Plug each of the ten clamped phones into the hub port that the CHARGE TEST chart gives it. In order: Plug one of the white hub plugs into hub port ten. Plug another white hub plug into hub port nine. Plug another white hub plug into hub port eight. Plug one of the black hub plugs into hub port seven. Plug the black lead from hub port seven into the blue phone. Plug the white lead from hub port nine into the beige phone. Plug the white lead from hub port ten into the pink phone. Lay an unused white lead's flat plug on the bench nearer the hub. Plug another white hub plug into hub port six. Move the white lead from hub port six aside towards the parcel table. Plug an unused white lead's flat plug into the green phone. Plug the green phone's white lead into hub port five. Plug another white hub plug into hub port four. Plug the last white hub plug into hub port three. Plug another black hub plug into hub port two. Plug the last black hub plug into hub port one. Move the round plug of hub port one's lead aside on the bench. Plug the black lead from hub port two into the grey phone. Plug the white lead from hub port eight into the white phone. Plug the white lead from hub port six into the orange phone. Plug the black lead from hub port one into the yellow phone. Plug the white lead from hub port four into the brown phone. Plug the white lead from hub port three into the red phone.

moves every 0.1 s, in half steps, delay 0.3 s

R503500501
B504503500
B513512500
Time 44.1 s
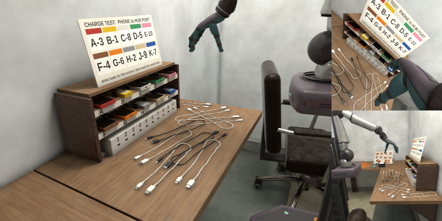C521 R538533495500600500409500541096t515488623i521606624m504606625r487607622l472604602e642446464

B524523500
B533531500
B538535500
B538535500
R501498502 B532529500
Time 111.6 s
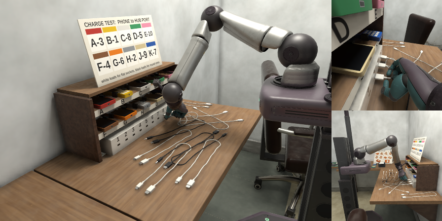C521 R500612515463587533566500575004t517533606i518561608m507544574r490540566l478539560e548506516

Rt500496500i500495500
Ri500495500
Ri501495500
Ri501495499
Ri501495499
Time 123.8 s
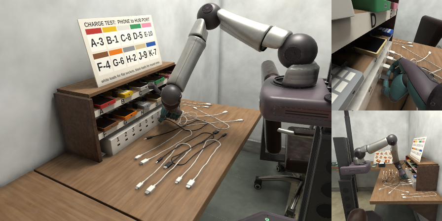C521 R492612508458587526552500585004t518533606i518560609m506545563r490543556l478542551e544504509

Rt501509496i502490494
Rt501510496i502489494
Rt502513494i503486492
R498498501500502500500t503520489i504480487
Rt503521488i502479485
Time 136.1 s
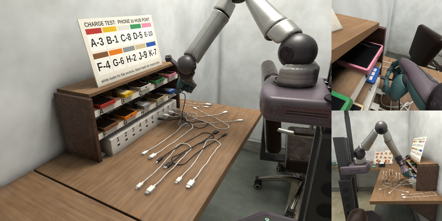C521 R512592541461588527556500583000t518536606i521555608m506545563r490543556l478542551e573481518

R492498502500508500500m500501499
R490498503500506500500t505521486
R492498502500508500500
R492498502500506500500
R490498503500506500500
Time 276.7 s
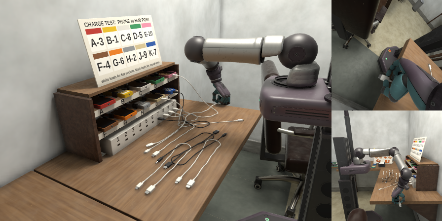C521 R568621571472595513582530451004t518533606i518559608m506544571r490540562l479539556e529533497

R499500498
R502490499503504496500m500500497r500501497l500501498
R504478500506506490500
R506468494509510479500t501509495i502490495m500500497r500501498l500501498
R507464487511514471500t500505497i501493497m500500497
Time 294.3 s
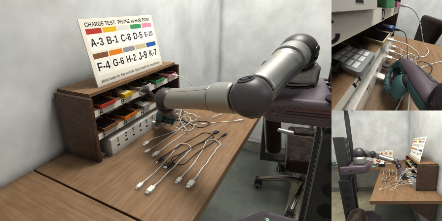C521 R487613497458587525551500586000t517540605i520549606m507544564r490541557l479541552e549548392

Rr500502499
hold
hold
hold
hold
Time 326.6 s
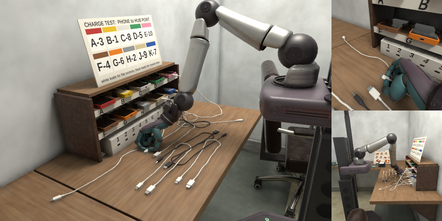C521 R477619451483587453406500534001t518534606i519558608m507544567r490540559l479540553e541501505

R543400524498542501500t500505498i500495497m500501498r499501499e541394459
R549398528500556500500t500504498e542386436
R552400529500566500500t500505498i500494497r499502499l500501500
R556408531502572499500t501506497
R557412533502576499500t501507497i502493496
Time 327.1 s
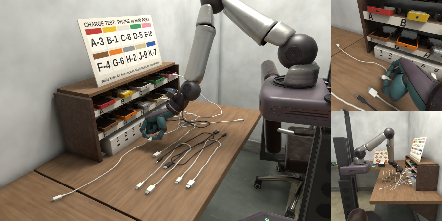C521 R483603455473586457415500553002t517534606i519557608m507545563r490542556l478541551e548484499

R558418535502576499500t501508496i502492495
R559422536500578500500t501509496i502491495
R560428543500578500500
R556434549500578500500e551458461
R552442558499578498500
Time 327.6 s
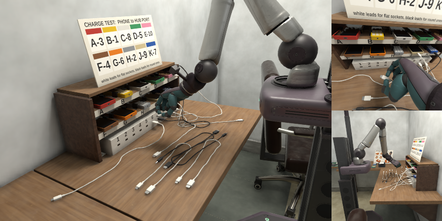C521 R494584463455586478457500590002t517534606i519557608m507545563r490543556l478542551e559463480

R546450568499580498500
R540460578499578498500
R532472587501578497500
R521482598502576499500
R510490606500574500500
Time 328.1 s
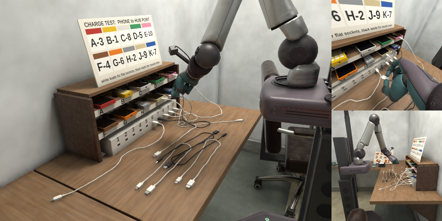C521 R505571479451586510520500598002t517534606i519557608m507545563r490543556l478542551e569456474

R497496611500570500500t501507497i500492496m500500499
R481500611500564500500t501505498i500495497
R467502602500550500500t501504498m499500500
R456504586500530500500m500500501r500500501
R458504561
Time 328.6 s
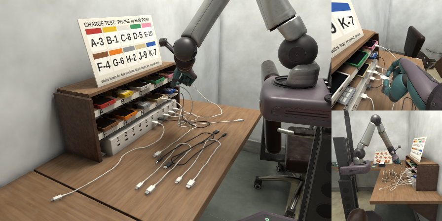C521 R506570501462587532564500577002t517534606i518557609m507545562r490543556l478542551e564460480

R470502537i501496498
R483500519m500500501
R490498508l501499501
hold
hold
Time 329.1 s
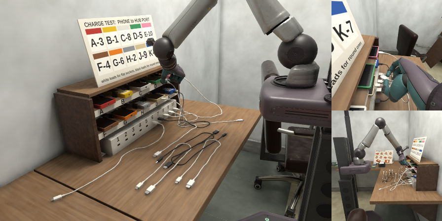C521 R498571514467587537574500567002t518534606i519557608m507545564r490543557l478542551e558466485

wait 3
R503500501
hold
hold
R501498506500486500500
R501498511500474500500
R500496513499464498500
R500496513499462498500
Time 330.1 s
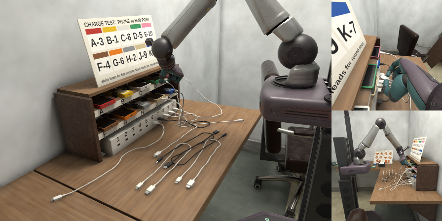C521 R497571514466587537574500568002t518534606i519557608m507545564r490543557l479541552e558466485

R500498512499460498500
R500498513499462498500
R500498509500474500500
R499498507
hold
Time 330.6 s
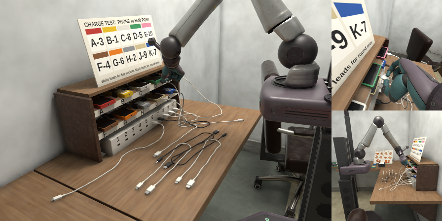C521 R496571517459587526553500585002t518534606i519557608m507545564r490543557l479541552e565462486

hold
hold
hold
hold
hold
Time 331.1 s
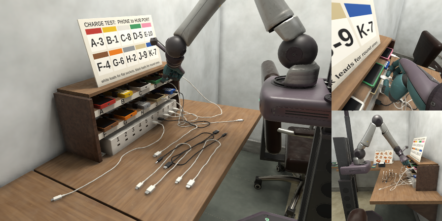C521 R496571518457587522545500589002t518534606i519557608m507545564r490543557l479541552e566462486

R503496501
hold
R501496502
hold
hold
hold
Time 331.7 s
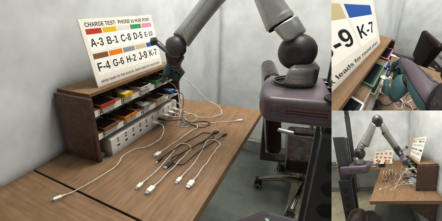C521 R496570518457587522546500589002t518534606i519557608m507545564r490543557l479541552e566461486

R504498500
hold
R506498499
hold
hold
R504500498
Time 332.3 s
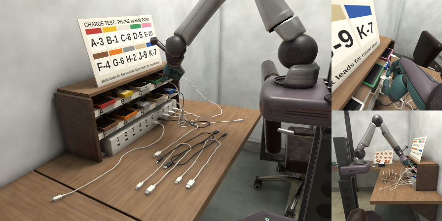C521 R496570518457587522546500589002t518534606i519557608m507545564r490543557l479541552e566461486

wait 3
R504498498500512500500
R502498495500524500500
R500498491500534500500
R499498489499534498500
R501498493500524500500
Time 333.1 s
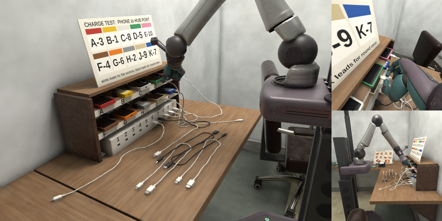C521 R496570517457587524549500587002t518534606i519557608m507545564r490543557l479541552e565462485

R503498496500512500500
hold
hold
hold
R503500505500490500500
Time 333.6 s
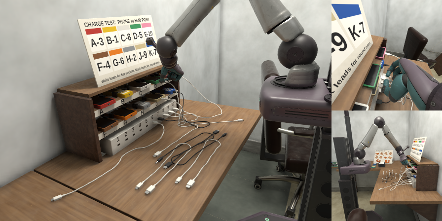C521 R496570516463587531564500577002t518534606i519557608m507545564r490543557l479541552e561464485

R502498508500480500500
R503498510500474500500
R503498510498474501500
R503500505498482501500
R502498504500490500500
hold
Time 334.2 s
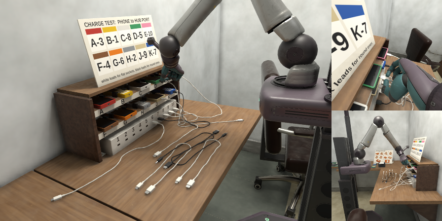C521 R496570517459587526554500584002t518534606i519557608m507545564r490543557l479541552e564462485

hold
hold
hold
R501500502t499504498r500499500
R499500503
hold
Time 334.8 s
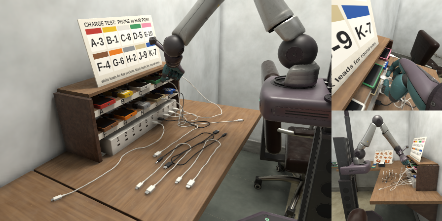C521 R496570518458588524550500587002t518534606i519557608m507545564r490543557l479541552e565462486

hold
hold
R524498478
R546500455
R561504432500496500500
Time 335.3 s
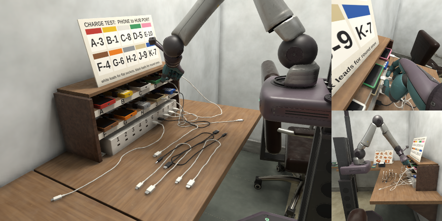C521 R496570518458588524550500587002t517534606i519557608m507545564r490542557l479541552e565462486

R561510424499490498500
R554518416499486498500
R543526413498484496500t501504498i501495497
R531540415498484496500e476510490
R520552421498482496500e457524496
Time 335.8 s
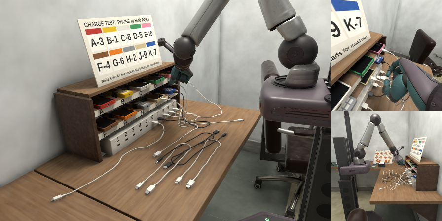C521 R506572504457588522546500589002t517534606i519557608m507545564r490542557l479541552e569458480

R506568431498482496500
R494576439498482496500
R484586450498482496500
R478588460498484496500
R477592470499486498500
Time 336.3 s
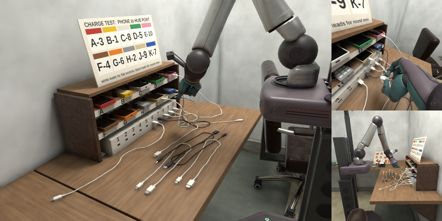C521 R509584487457589516534499594002t517534606i519557608m507545564r490542557l479541552e559464479

R477594474497488499500t501505498
R479596482t501506498i501494497m500500499r500501499l500501499
R480592488t501507497i501493496
R485580494t501508496
R490562499i501492495r500500499
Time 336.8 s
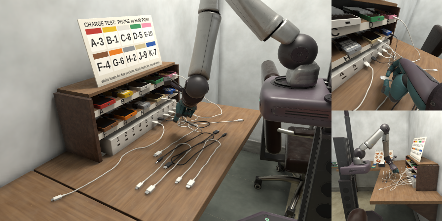C521 R503607479458590510524500597002t517534606i519557608m507545564r490543557l478541552e541480478

R496538502t501509495
Rt500506497i501494497m500500499
Rt500504498i501496498
Rm500500501
Rl500500501
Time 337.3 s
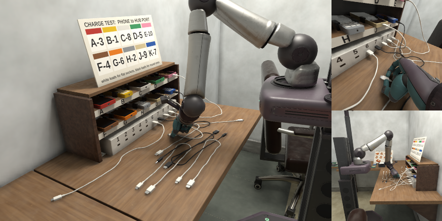C521 R501618479457590510524500597002t517534606i518557608m507545563r490543556l478542551e533492477

Rr500500501
R503502501t500503498i500497498m500500502l501499502
R502506499502500499500t500502499m500499502r500499502
R500508500m500499503r500499502l501499502
R501508502r500499502
Rm500500502
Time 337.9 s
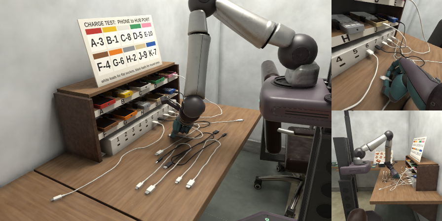C521 R501618479457590510524500597002t517534606i518557608m507545565r490543557l478541552e532492477

R503504501
hold
hold
Rt500505498i501495498r500500501l500500501
Rt500508497i501492497m500500499r500500499l500500499
Rt501509496i502491496m500500497r500501498l500501498
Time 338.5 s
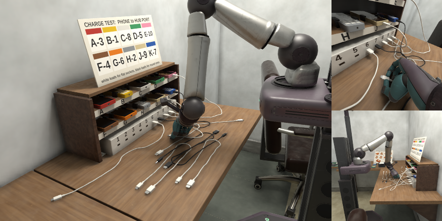C521 R501619479458590511524499597001t517534606i518557608m507544567r490542560l478540554e532493476

hold
Rm500500497r500501498l500501498
Rm500501498r500501498
hold
R501496502
R504464500498504501500
R509426500498508501500
R515388503500516500500t500507497i500494497m500500499
R520372507500526500500t500506497i500495497e574404510
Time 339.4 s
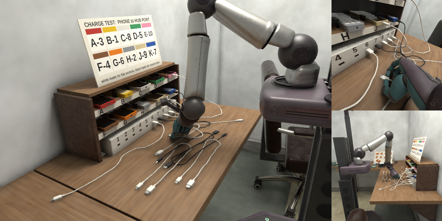C521 R501618479458590511524499597002t518534606i519557608m507545563r490543556l478542551e532492477

R525366516500534500500i500494497
R529368523500540500500t500507496i501493496
R534372536500542500500t501508496i502492496
R534380550500542500500t501509495i502491495
R525398575500542500500
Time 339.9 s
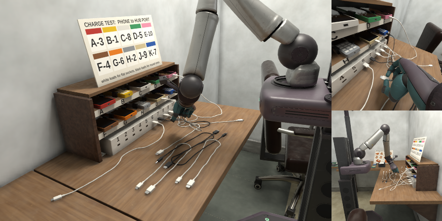C521 R505594480460590517540500592002t517534606i518557609m507545562r490543556l478542551e549471478

R510422597500540500500
R484454613500538500500
R461482617500532500500t501506497i501494496
R445498600500520500500t500504498i500496497
R446504580500510500500m500500501
